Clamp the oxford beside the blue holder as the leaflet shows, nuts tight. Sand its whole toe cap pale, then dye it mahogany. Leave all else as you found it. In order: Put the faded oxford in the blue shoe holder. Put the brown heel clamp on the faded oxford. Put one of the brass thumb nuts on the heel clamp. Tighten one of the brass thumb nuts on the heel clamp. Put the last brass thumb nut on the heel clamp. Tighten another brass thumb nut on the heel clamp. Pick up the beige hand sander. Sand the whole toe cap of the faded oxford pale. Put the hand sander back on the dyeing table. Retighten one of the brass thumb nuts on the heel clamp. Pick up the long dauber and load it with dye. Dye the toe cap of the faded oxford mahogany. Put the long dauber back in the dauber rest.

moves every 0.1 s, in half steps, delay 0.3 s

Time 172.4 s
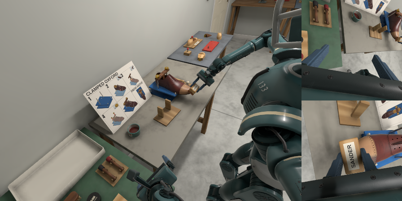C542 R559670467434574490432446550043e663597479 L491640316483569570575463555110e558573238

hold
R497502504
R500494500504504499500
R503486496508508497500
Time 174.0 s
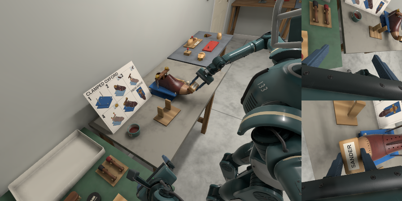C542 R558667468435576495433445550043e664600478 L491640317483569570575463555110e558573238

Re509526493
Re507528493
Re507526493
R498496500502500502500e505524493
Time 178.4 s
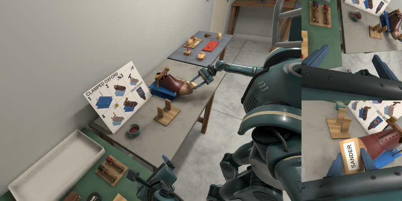C542 R558667474415546473450450570043e672644455 L491640317483569570575463555110e557573238

R501508492
R486492514
R478484525
R481486524
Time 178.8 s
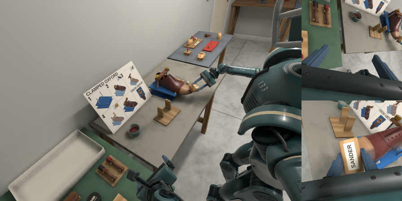C542 R562670470415546473450449570043e676645453 L491639316483569570575463555110e557573238

R493500505
R508514485
R516524472
R514522474
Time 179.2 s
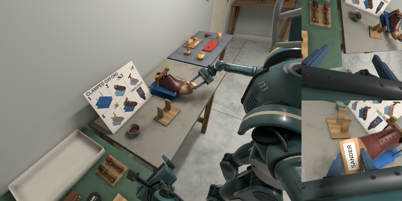C542 R559667474415546473450450570043e672644456 L491640317483569570575463555110e557573238

R501508492
R488494512
R486492514
hold
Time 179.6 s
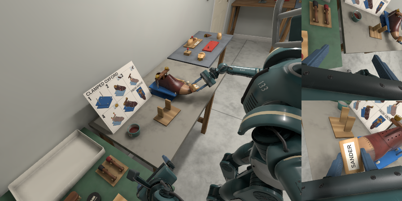C542 R562671470415545473451449570043e676644453 L491640316483569570575463555110e557573238

hold
R497498506493494491500
R499494510487488480500
R501490510484486473500
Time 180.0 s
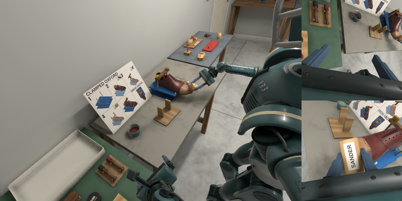C542 R560669472415546473450450570043e674644454 L491640316483569570575463555110e557573238

R503488508484486473500
R499492510483484475500
R494496513483484477500
R494498511486488482500
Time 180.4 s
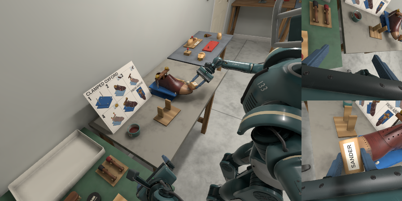C542 R560667474427556460436467570043e667640462 L491640317483569570575463555110e557573238

R497498510490492486500
R495500507493494491500
R495500507495496493500
R495504503
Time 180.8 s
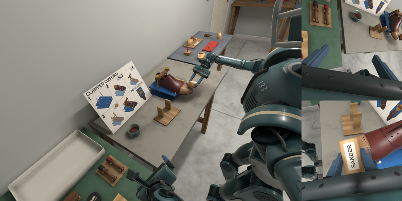C542 R559667476440560447426485566043e656638467 L491640317483569570575463555110e557573238

R494506501
R484504510497496495500
R477500519493494491500
R491504505498498498500
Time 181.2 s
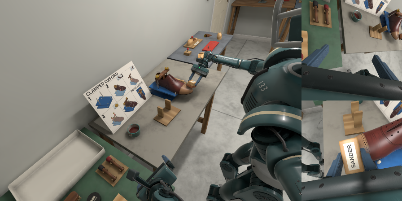C542 R558667477443561444425489565043e653638468 L491640317483569570575463555110e557573238

R517510480507506507500
R531512464509508509500
R527512463507506509500
R503504490500500502500
